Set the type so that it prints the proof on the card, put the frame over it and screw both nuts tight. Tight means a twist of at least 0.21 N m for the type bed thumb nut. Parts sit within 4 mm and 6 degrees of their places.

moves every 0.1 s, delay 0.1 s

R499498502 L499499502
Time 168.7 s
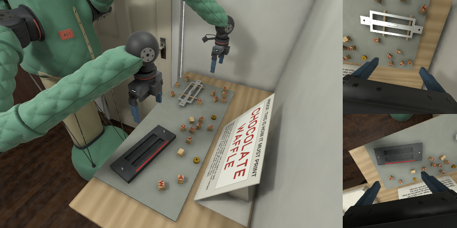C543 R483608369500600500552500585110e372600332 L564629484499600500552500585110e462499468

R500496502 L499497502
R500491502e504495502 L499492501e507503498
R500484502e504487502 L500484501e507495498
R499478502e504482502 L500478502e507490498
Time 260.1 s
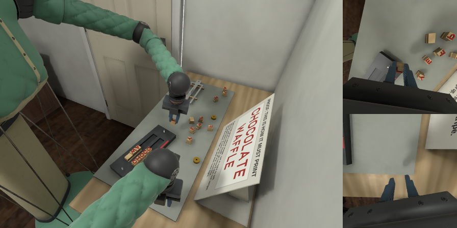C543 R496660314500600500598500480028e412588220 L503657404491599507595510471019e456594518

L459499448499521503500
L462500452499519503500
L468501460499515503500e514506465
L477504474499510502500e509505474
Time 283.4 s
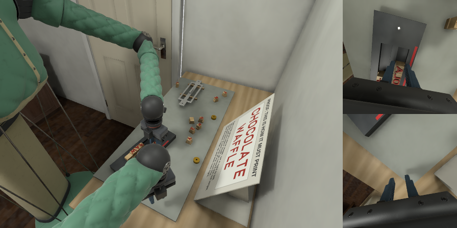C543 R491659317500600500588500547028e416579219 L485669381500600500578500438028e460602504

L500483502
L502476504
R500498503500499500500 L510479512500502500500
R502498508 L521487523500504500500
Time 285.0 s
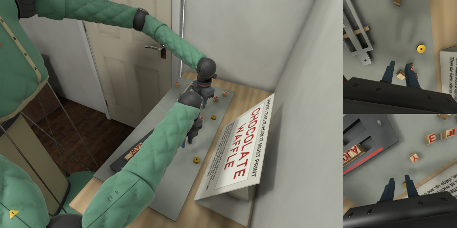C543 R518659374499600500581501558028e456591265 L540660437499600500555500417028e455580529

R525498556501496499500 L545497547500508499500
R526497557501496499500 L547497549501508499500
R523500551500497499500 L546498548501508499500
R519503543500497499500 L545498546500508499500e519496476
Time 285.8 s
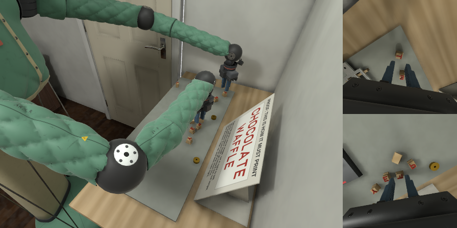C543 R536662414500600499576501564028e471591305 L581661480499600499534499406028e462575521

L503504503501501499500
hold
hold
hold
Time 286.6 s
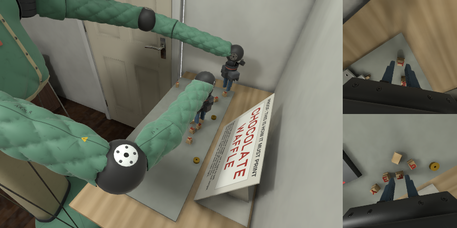C543 R536662413500600500577500564028e471591305 L583663482500600500533500405028e464576519

R499498498 L498497498
R498498497 L498496497
hold
hold
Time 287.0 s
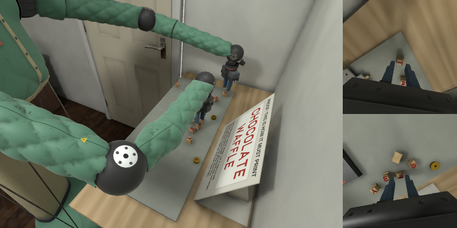C543 R536662413500600500577500564028e471591305 L583662481500600500533500405028e464576519

hold
R498502499500497500500
R498507499500494500500
R498514499
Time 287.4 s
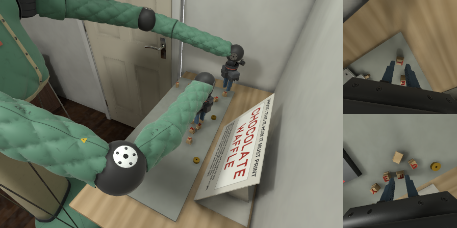C543 R536663413500600500575500567028e471592305 L583662481500600500533500405028e464576519

R498520499501498500500
R498517499
R499510499500499500485
R499503499
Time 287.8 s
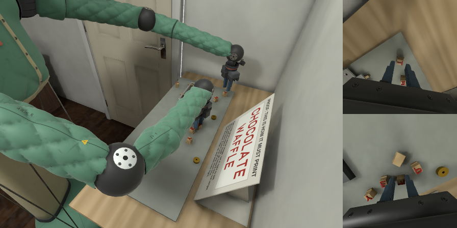C543 R536670413500600500573500569028e469595306 L583662481500600500533500405028e464576519

hold
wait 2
R499498499500500500493
R499498500500500500504
hold
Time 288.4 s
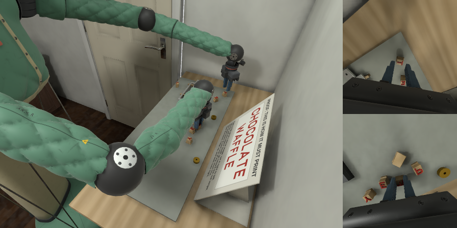C543 R536672413500600500572500569019e469595306 L583662481500600500533500405028e464576519

hold
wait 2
R499496499
R499491499
R499481499
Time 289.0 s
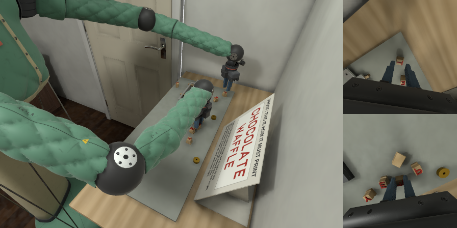C543 R536671413500600500572500569019e469595306 L583662481500600500533500405028e464576519

R497472498500501500500
R492469495500505500500
R483473492500510499500
R469482485499519498500
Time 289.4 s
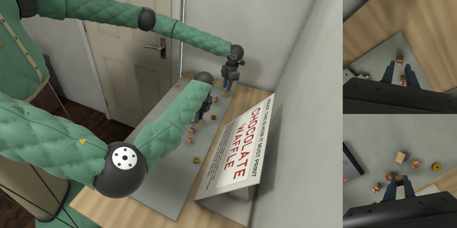C543 R534660412500600500576500565019e471591303 L583662481500600500533500405028e464576519

R455491478498528498500e486516474
R447497474499534497500
R443499472499537496500
R440500471499539496500
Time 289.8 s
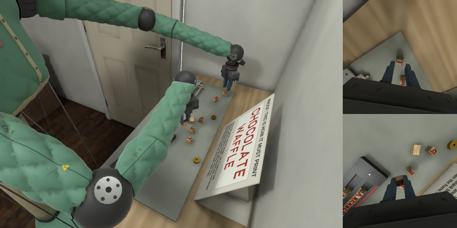C543 R515657403505600497596496528019e465595289 L583662481500600500533500405028e464576519

R440500471500539496500
R441500472500538496500
R442500472500537495500e468529476
R447502475500533495500
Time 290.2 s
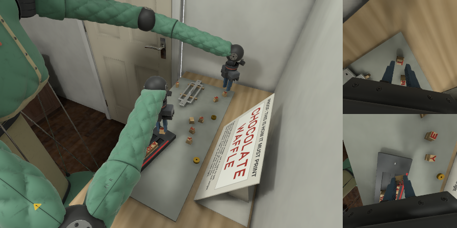C543 R490657391509599494595490472019e453605274 L583662481500600500533500405028e464576518

R454504478501528496500
R471505486501518498500
R485506493500509499500
R495504497 L499499499
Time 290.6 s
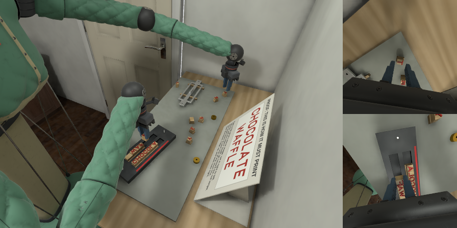C543 R474659383511599491579486441019e441614266 L583662481500600500533500405028e464576518

R499501499500501500500
hold
hold
hold
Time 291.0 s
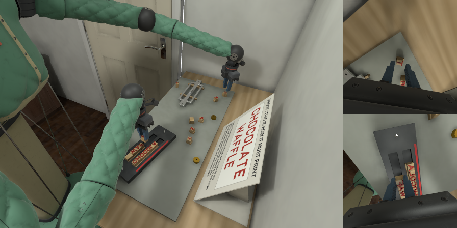C543 R473660383511599491578485439019e440615266 L583663481500600500533500405028e464576518

R498502499
R498506499
R499510499
R499512499
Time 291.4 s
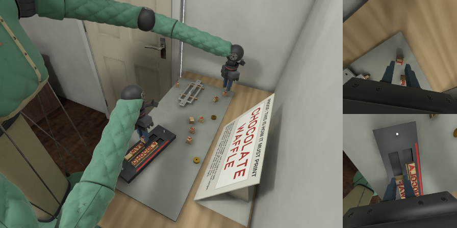C543 R473661383511599491578485439019e439616265 L583662481500600500533500405028e464576518

R499511499
R498508499
R497504500
R496500501501500500500
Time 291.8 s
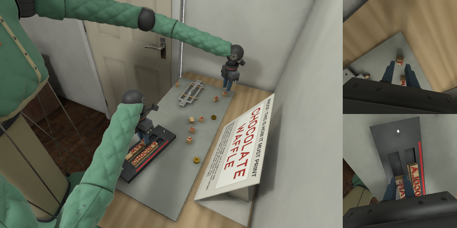C543 R473666383511599491578485439019e438617265 L583662481500600500533500405028e464576518

R497500500504500504500
R498502498507500508500
R498504497507500509500
R499505497505500506500
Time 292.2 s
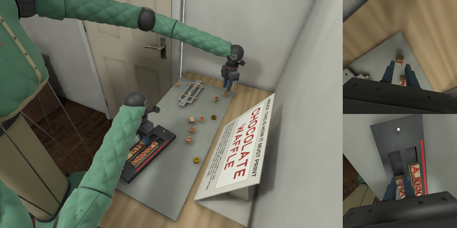C543 R473667383504600497579495439019e436618264 L583662481500600500533500405028e464576518

hold
R499500499
R499499499500500500500
hold
hold
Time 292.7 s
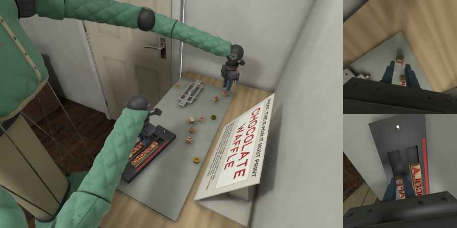C543 R472669382500600500579500438019e434619262 L583662481500600500533500405028e464576518

L499501499500498500500
L499506499500497500500
L499514499500497500500
L499520499
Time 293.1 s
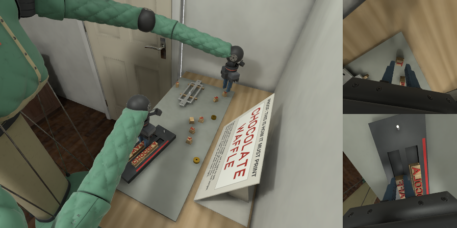C543 R472669382500600500579500438019e434619262 L583665481500600500535500406028e464577517

L498517499
R499498499500500500515 L498509500500500499485
R499498499500500500509
L498499499
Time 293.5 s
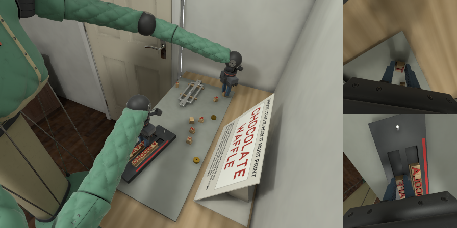C543 R473669382500600500579500438019e434619262 L583672481500600499536499407026e464581515

hold
L499498499
L499498499501500500493
L499498499501500500504
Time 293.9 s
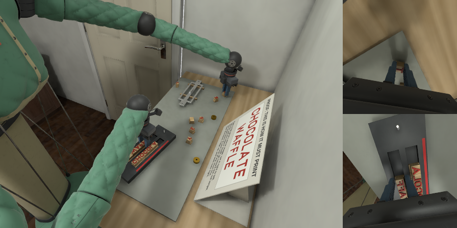C543 R472669382500600500579500438028e434619262 L583672481500600500536500407019e464581515

R499499500 L499498499500500500500
hold
hold
hold
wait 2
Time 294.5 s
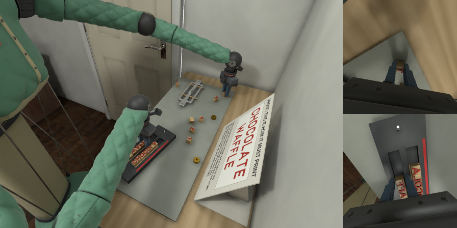C543 R472669382500600500579500438028e434619262 L583672481500600500536500407019e464581515

R499500499
hold
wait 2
R499495499 L498494499
R499489499 L498489499
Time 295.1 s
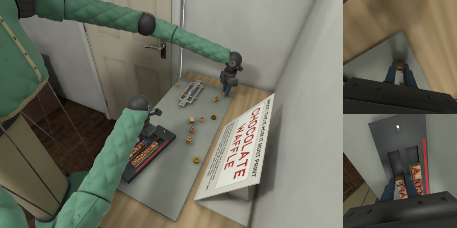C543 R472669382500600500579500438028e434619262 L583672481500600500536500407019e464581515

R500481498 L499478499
R501476494500501500500 L497470498e508490496
R507480480500503500500 L492468492500499500500e504488501
R513489466500506500500 L483473484500497501500
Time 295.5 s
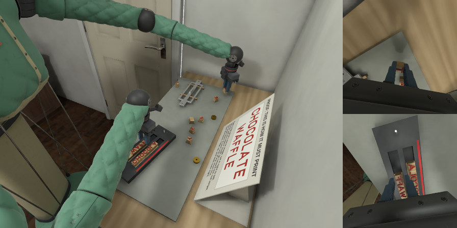C543 R473661381500600500578500438028e436616261 L583663481500600500536500407019e464578518

R519495451500508500500 L471483470501495502500
R524498441500510500500 L461491459501494502500
R527499435500511500500 L454498452501493502500
R526499437500510500500 L452499452501493502500e498506500
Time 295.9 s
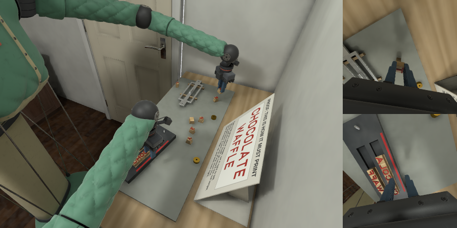C543 R481659362500600500571500429028e429610247 L572657469499600501542501409019e460575525

R527499436500510500500 L450500451502492502500
R526499438500511500500 L451499451502492502500
R524499443500510500500 L450500451501492503500
R521499450499508499500 L450499450501492502500
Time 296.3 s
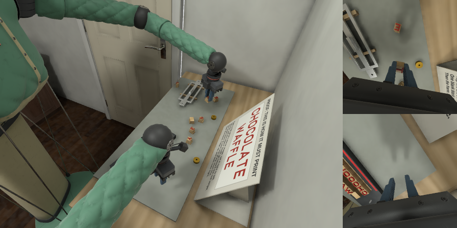C543 R494659332499600500557501418028e419602232 L549657446496600504553505415019e457577528

R514499467499505499500 L451499450501492502500e506510486
R506499484500503500500 L451500451501493502500e508510483
L451499452502493502500
L450499451502492502500
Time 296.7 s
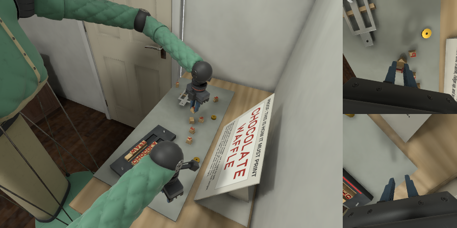C543 R499660320500600501552501414028e414597226 L528657425494600505562508422019e458580525

L451499451502492502500
L451500451502492502500
L451499452502492502500
L452499453501493501500e511515469
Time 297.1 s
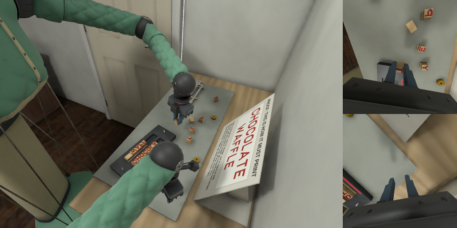C543 R499660320500600500552500414028e414597226 L510657406491599508570512429019e461587516

L456500457501494501500
L463501464502494501500
L474504476501496501500
L487506488500498501500
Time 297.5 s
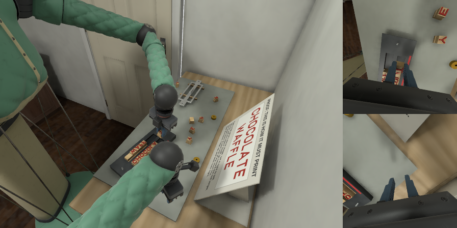C543 R499660320500600500552500414028e414597226 L490658386489599509577515438019e465593505

R499498502 L495504497
hold
L500499502
hold
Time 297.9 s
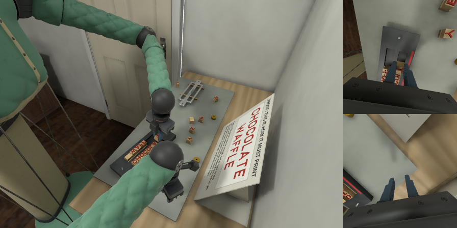C543 R499660320500600500552500414028e414597226 L488660385488599509577515438019e465595502

hold
hold
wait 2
R499498502 L499499503
R499498503 L499499504
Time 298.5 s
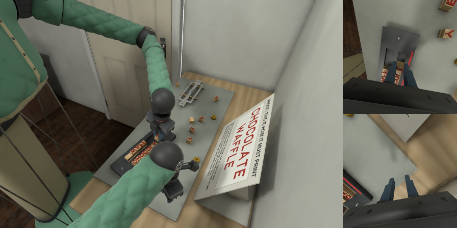C543 R499660320500600500552500414028e414597226 L488660385488599509577515438019e465595502

hold
R499498502 L499499502
hold
hold
L499502500500500499500
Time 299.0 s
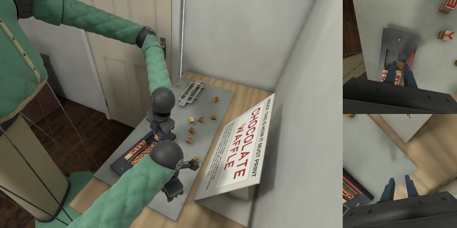C543 R499659320500600500552500414028e415597227 L488660386488599509577515438019e464595503

L499506501
L499510501
L499512501
L499511501
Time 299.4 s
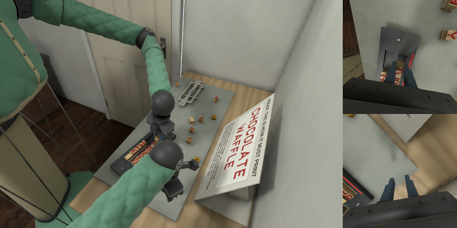C543 R499659320500600500552500414028e415597227 L488663385489599509577515439019e464596502

L499507501
L500503499
L501500498499500499500
L500501499496500496500
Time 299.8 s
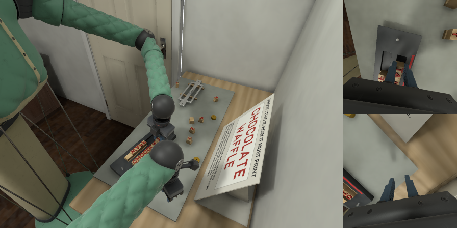C543 R499659320500600500552500414028e415597227 L489667385489599509577514438019e463598502

L498502500493500492500
L497504500493500491500
L497505501495500494500
L498502501498500497500
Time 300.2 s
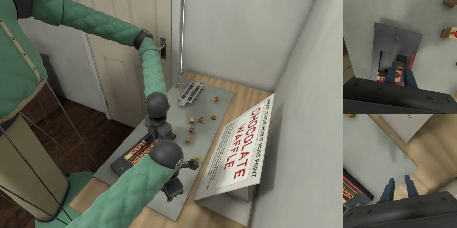C543 R499659320500600500552500414028e415597227 L488668385498600501578502438019e460599506

L499500501
hold
hold
L499499501500500500514
L499499501500500500509
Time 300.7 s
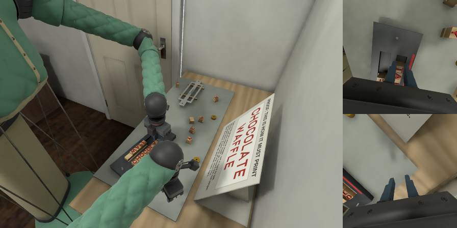C543 R499659320500600500552500414028e415597227 L488669385500600500578500438019e460600507

hold
hold
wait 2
L499497500
L499493501
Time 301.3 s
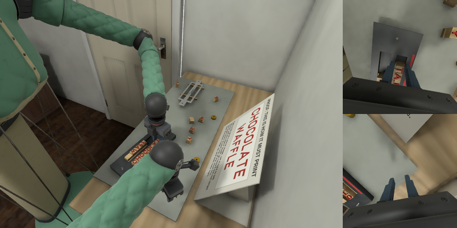C543 R499659320500600500552500414028e415597227 L488669385500600500578500438028e460600507

L499486502
L500478503500499500500
L501477511500495500500
L504485525500489500500
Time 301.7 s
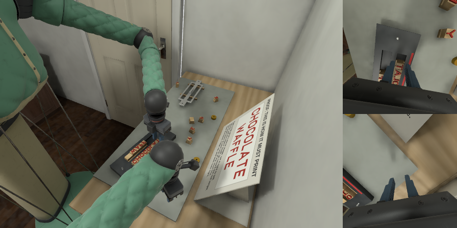C543 R499659320500600500552500414028e415597227 L488663385500600500579500438028e460598508

L507492541500481500500e485493531
L509496554500475500500e478493540
L512498564500471500500e471494545
L512499567500469500500e468494545
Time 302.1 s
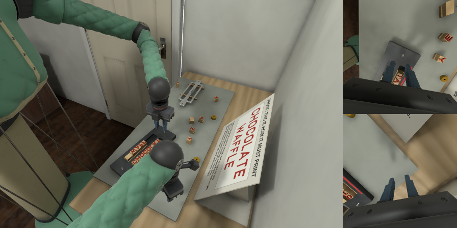C543 R499659320500600500552500414028e415597227 L491659400500600500592500460028e454594521

L512499565500469500500e469492540
L512499565500469500500e469490538
L513499566500469500500
L512500565500469500500
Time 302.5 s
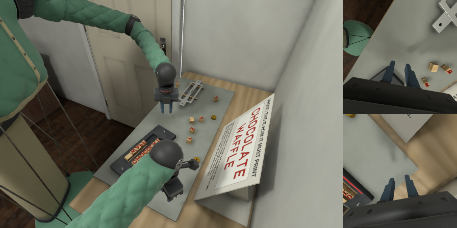C543 R499659320500600500552500414028e414597227 L497659429500600500600500506028e439590541

L512499564501470500500
L513499567501469500500
L513498566500469500500e474486524
L512499566500469499500e476485521
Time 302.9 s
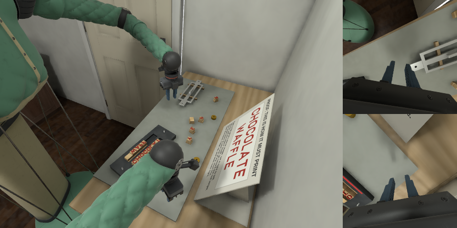C543 R499659321500600500552500414028e414597227 L503659457500600500587500550028e425585555

L512498565500470499500e478487518
L511498563500470500500e482489514
L512500560501471500500
L510502552501475500500
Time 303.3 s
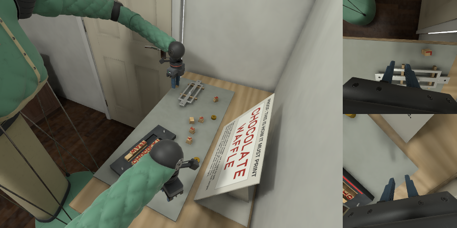C543 R499659321500600500552500414028e414598227 L508659482500600500560500580028e413578565

L507504541500481500500
L504505524500489500500
L501505510501495499500
hold
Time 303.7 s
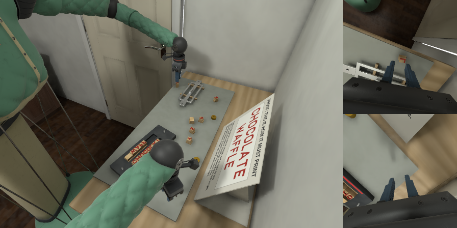C543 R499659321500600500552500414028e414598227 L513662504499600500529501596028e408575568

L499498498500500500500
hold
hold
hold
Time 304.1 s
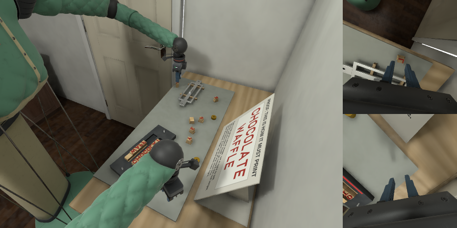C543 R499659321500600500552500414028e415597227 L513662504500600500528500596028e408576568

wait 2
L499498497
hold
L499498497
hold
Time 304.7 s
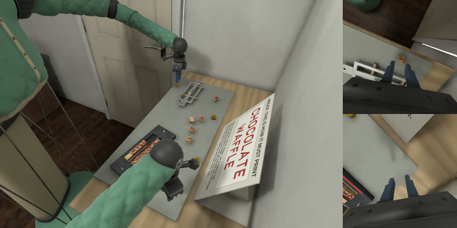C543 R499659321500600500552500414028e415598227 L513663503500600500528500596028e408576568

hold
L499502501
L499506502500501500500
L498514502
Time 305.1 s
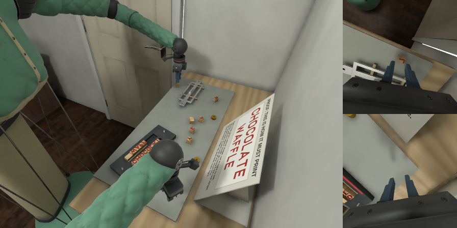C543 R499659321500600500552500414028e415597227 L513664504500600500528500596028e408576568

L499519501
L499517500
L499510499500500499485
hold
